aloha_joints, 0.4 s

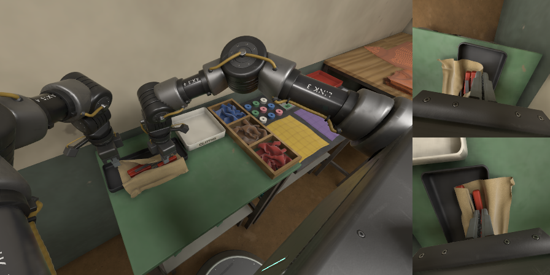R joints 98 -13 -123 64 -61 22 79, 567 31 38, 0 0 -100, -100 -2 0, 4. L joints 102 13 -123 71 -64 20 54, 625 182 76, 0 0 -100, 99 -11 0, 2. Torso joints 753. Base. Camera 161 175 615, 52 -43 -74, -60 -80 5
[1.780, 0.224, -2.144, 1.245, -1.124, 0.357, 0.936, 0.02, 1.708, -0.221, -2.151, 1.109, -1.063, 0.381, 1.371, 0.04, 0.753, 0.000, 0.000, 0.000]

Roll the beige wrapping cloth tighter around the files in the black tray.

[1.753, 0.179, -2.166, 1.117, -1.126, 0.402, 0.909, 0.04, 1.744, -0.197, -2.133, 1.138, -1.087, 0.395, 1.373, 0.24, 0.753, 0.000, 0.000, 0.000]
